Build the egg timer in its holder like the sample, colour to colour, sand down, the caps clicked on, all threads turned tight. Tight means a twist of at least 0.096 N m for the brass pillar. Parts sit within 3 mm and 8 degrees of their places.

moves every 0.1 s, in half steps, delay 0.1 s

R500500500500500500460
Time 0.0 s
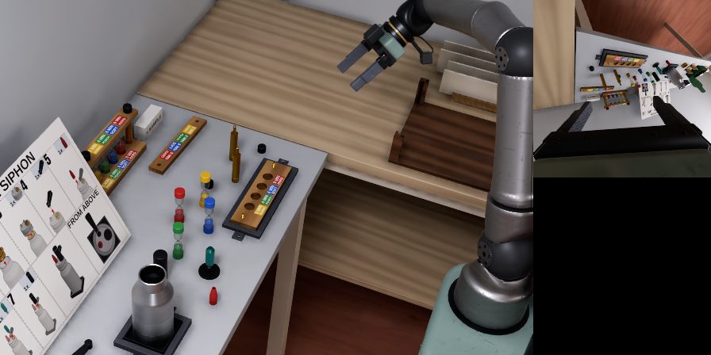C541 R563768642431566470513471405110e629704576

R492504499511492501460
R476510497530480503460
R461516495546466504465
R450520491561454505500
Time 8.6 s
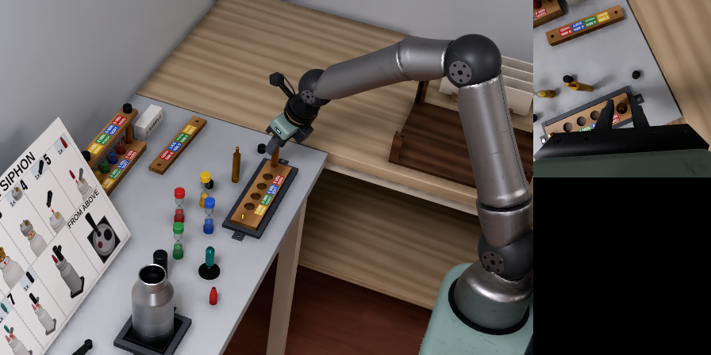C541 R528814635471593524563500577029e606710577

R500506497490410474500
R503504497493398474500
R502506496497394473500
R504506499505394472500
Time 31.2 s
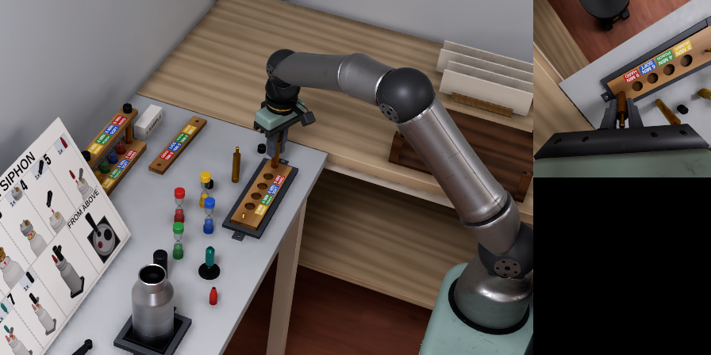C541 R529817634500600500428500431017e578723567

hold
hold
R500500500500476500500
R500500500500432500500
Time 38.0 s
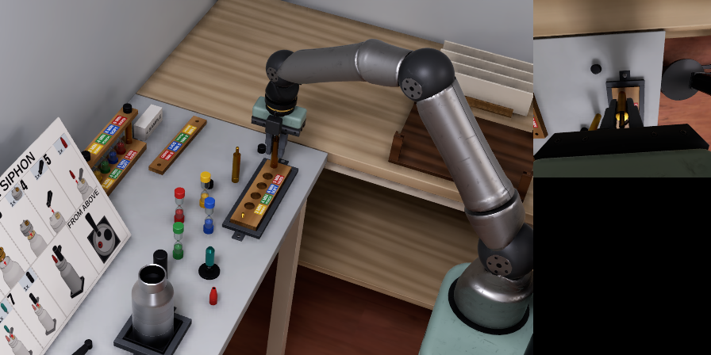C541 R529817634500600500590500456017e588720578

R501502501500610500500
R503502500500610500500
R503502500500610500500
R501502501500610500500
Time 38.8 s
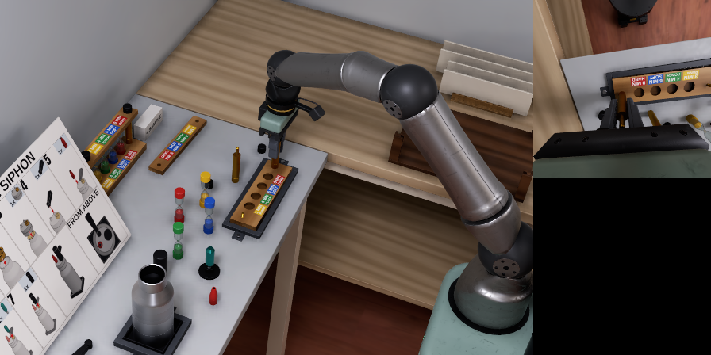C541 R529817634500600500451500413017e579722568

R500502500500532500500
R500502500500518500500
hold
hold
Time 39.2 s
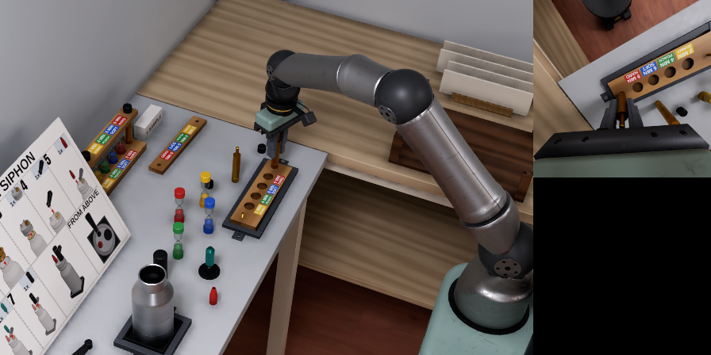C541 R529817634500600500430500429017e577723567

R499502499500502500518
hold
hold
hold
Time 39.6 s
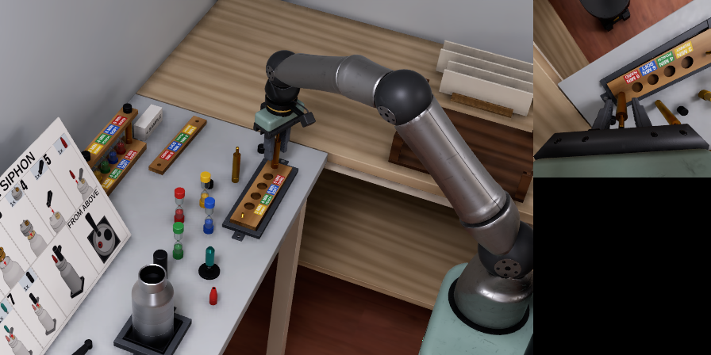C541 R529818634500600500429500430035e577724567

R501496501500496500500
R499484501501478501500
R499470501504456504500
R499456501505434506500
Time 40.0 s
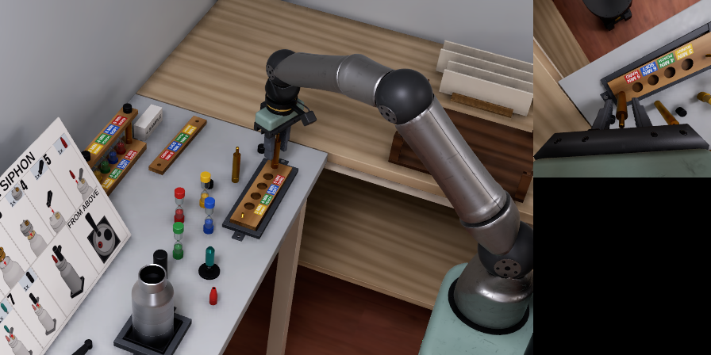C541 R529816634500600500434500425035e578723567

R499448501507420507500
R497450500508414506500
R495456497511412504500
R489464494514412504500
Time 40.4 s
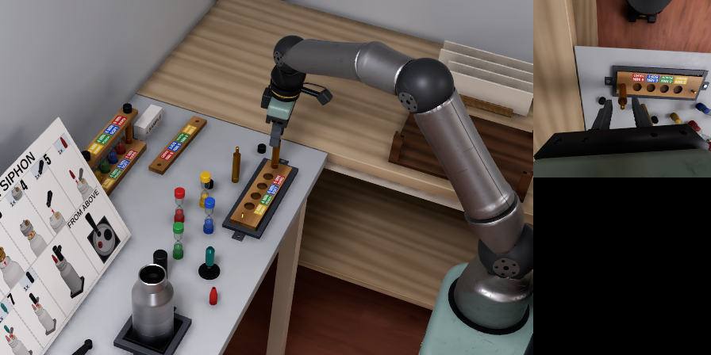C541 R528806634494600504485503401035e587716567

R488472489514412504500
R487480488514412504500
R484486485515414502500
R484488485518414500500
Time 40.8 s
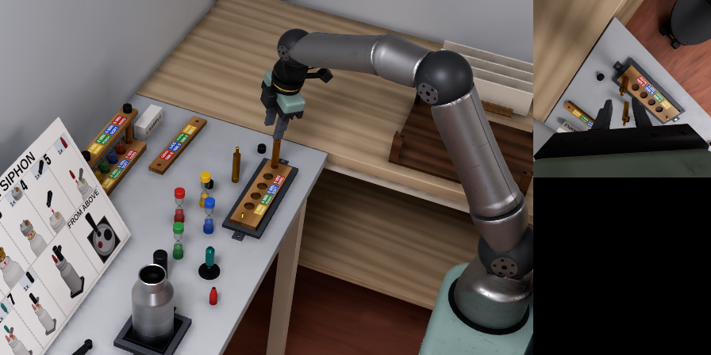C541 R526799632487599508550514414035e594712567

R481492482518414500500
R481496482520414498500
R480498480523414499500
R480500480524416497500
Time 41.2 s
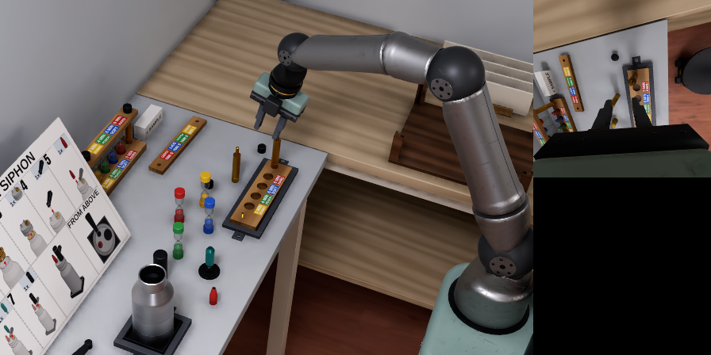C541 R522798629481597512591522465035e598710567

R481502482524416497500
R478502482526416496500
R480504483527416495500
R480508486529418493500
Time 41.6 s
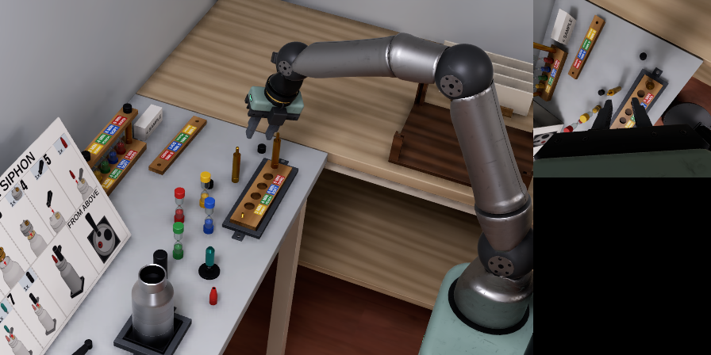C541 R517798625474595516593520532035e601708567

R481514490529422493500
R485518495523440496500
R489518502514462498500
R493514504509478498500
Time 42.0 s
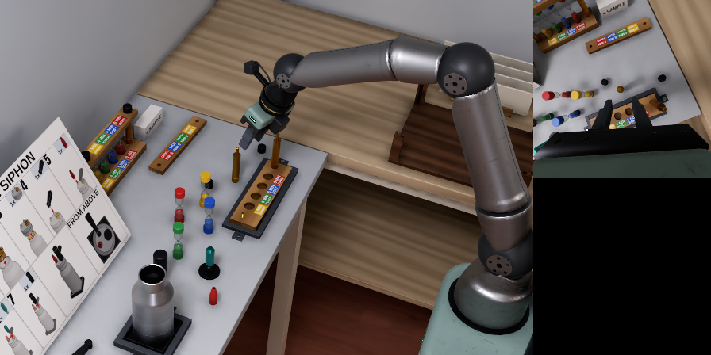C541 R513801622469593519561505579035e602709568

R496510501506488498500
R499506501503494500500
hold
hold
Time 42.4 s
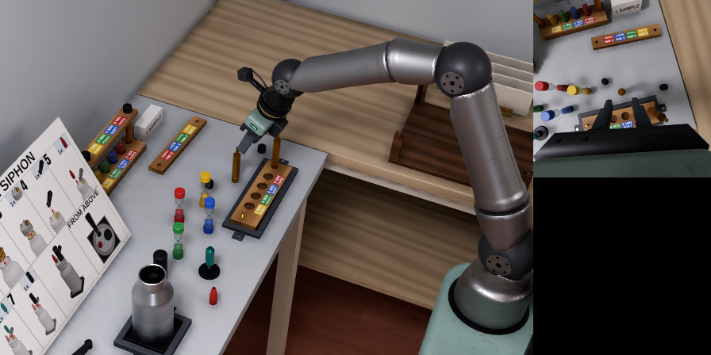C541 R512803623467593519551500586035e601709570

R499500499500500500500
hold
R500500500
R500504500
R493522504
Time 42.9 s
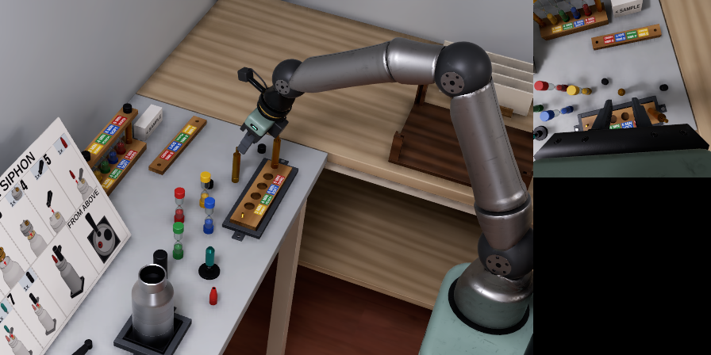C541 R512803623467592519551500586035e601709570

R484544509
R479554513
R482552510
R485542508
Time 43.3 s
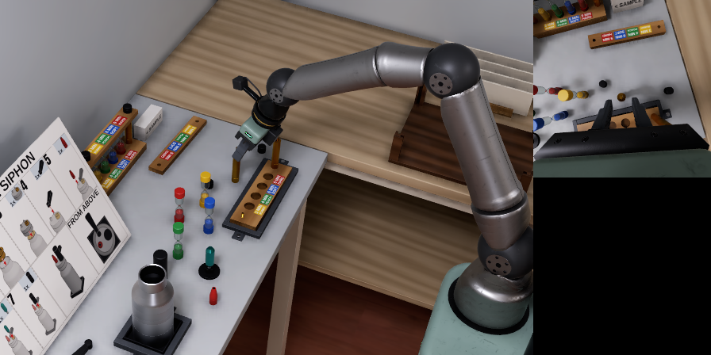C541 R509811625467593519551500586035e596713573

R488532508
R493520507
R497512503
hold
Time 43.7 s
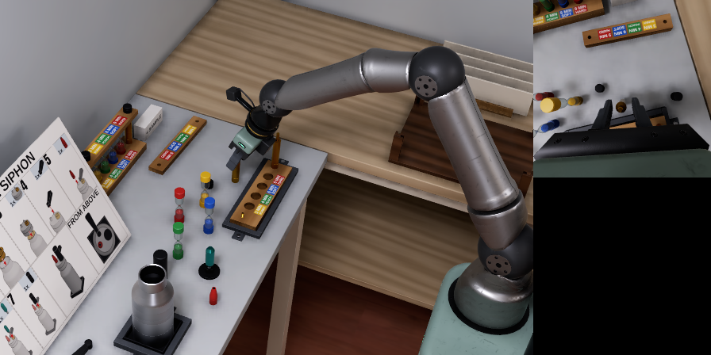C541 R506818626467593519551500586035e591716575

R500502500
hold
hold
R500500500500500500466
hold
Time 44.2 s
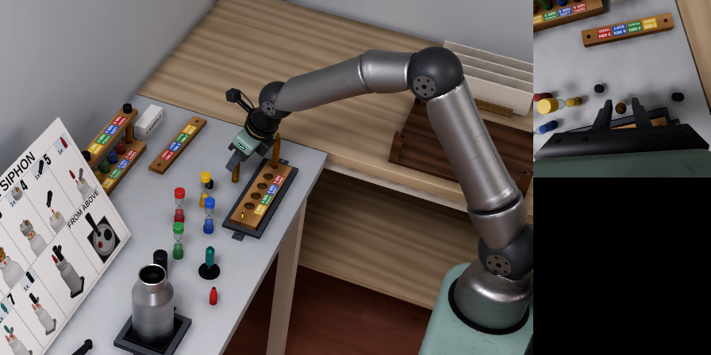C541 R506819626467592519551500586035e591716576

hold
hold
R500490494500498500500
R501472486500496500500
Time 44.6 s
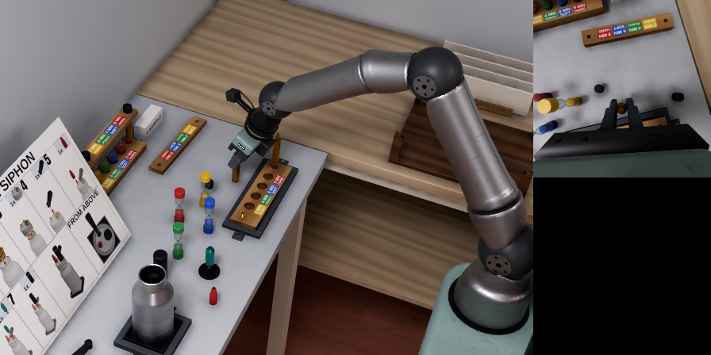C541 R506819626467593519551500586017e591716576

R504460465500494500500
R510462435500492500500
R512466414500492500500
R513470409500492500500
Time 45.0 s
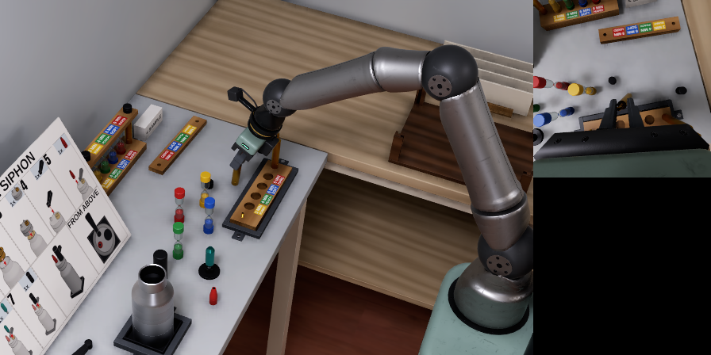C541 R508811616466592518547500588012e596712571

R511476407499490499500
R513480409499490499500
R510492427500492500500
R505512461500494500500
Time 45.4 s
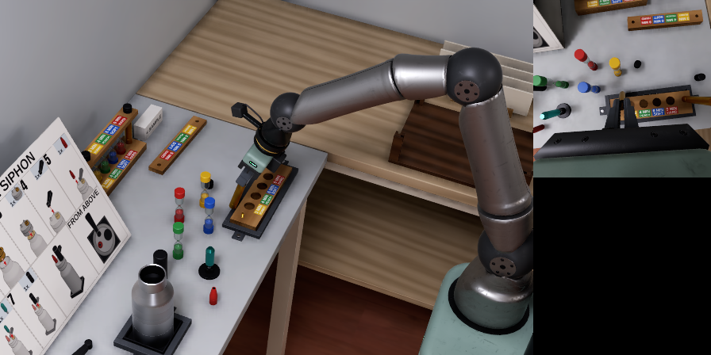C541 R510806596465592516540500591006e603706561

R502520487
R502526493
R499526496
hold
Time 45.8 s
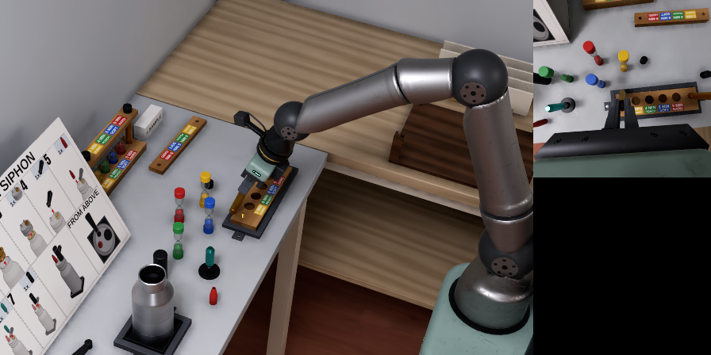C541 R511807593464592516539499592007e604705559

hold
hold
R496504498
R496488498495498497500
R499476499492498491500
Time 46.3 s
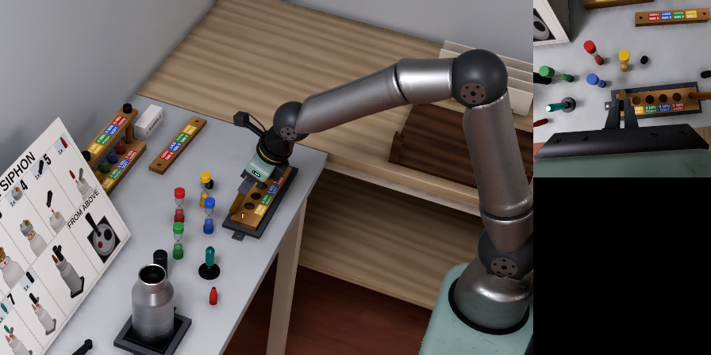C541 R511807592465592515538499592006e605705558

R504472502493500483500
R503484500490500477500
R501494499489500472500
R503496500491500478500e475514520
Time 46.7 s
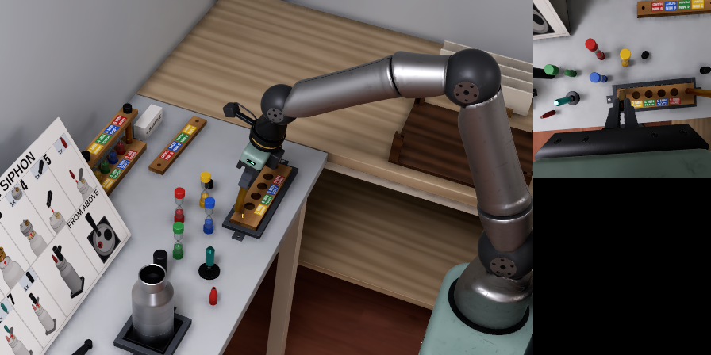C541 R511803592479597508538501592006e602707560

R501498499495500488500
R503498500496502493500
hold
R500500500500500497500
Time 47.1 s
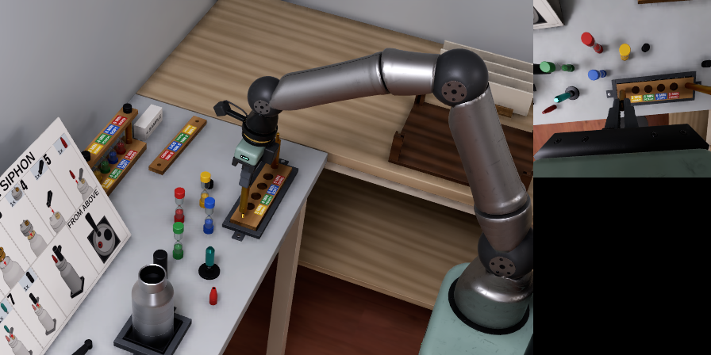C541 R512802592488599504539501592006e598709563

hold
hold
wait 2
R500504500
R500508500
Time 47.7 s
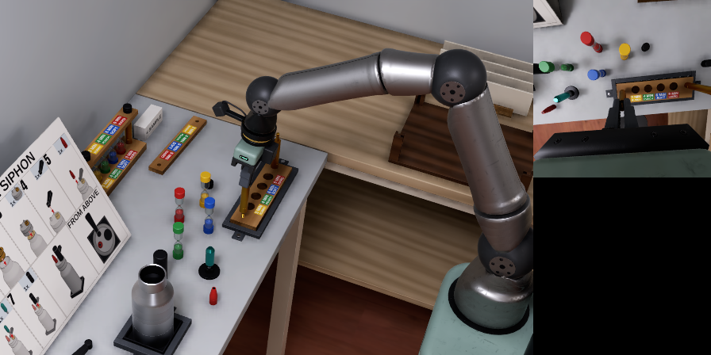C541 R512802592489599504539500592006e598709564

R500512500
R500512500
R500512500
R500512500
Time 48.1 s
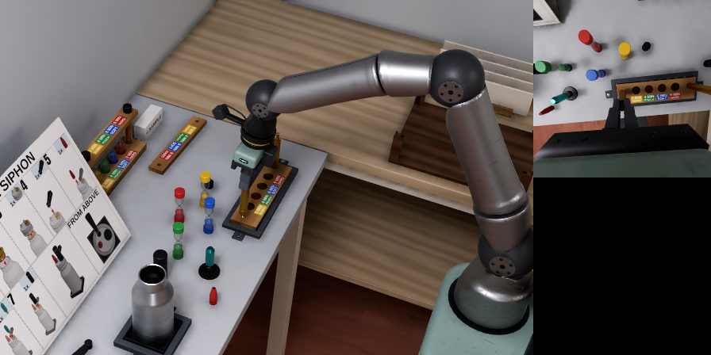C541 R512805592489599504539500592006e597710564

R500510500
R500500500
hold
hold
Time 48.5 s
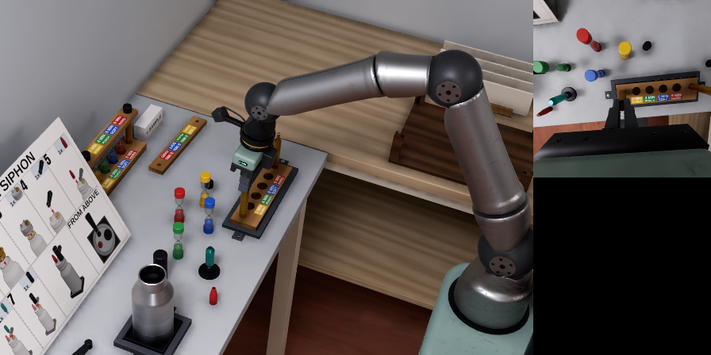C541 R511806592489599504539500592006e596710564

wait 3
R500498500500500500522
R500500500
hold
hold
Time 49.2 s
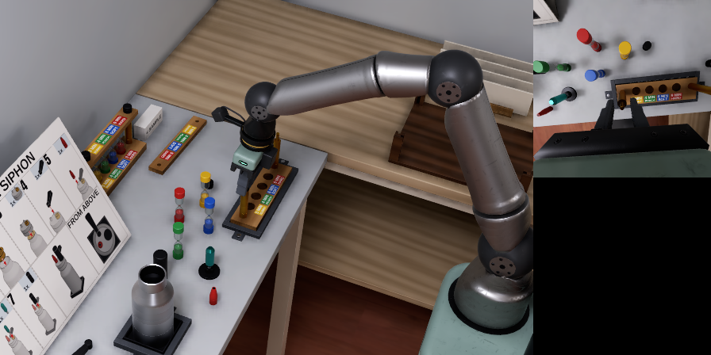C541 R511806592489599504539500592028e596710564

hold
R500506500499492499500
R500514500499478496500
R500520500499452493500
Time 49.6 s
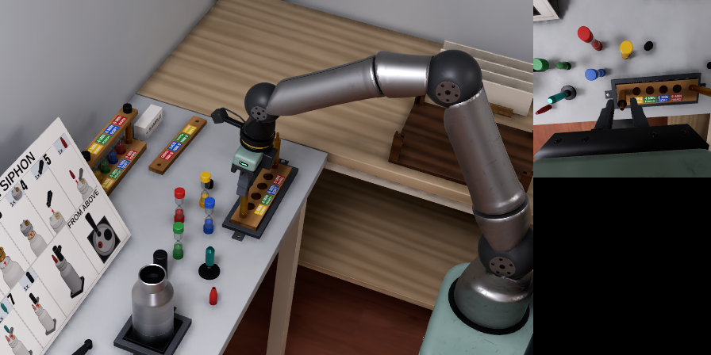C541 R512807592490599503534500594028e596710564

R501522499499420493500
R500522500499402493500
R500522500502396493500
R501522501505396493500
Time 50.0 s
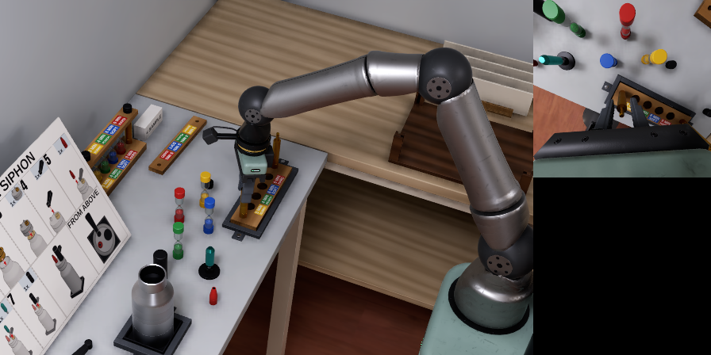C541 R512812592495600498473500596028e593713570

R501522501505396493500
R500516500504396496500
R500508500501394499500
R501500501500396500500
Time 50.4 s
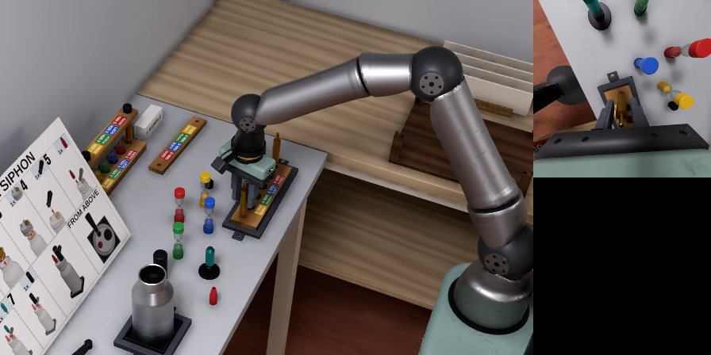C541 R512816592500600500412500548028e591716576

R500500500500396500500
R500500500500396500500
R500500500500396500500
R500500500500396500500
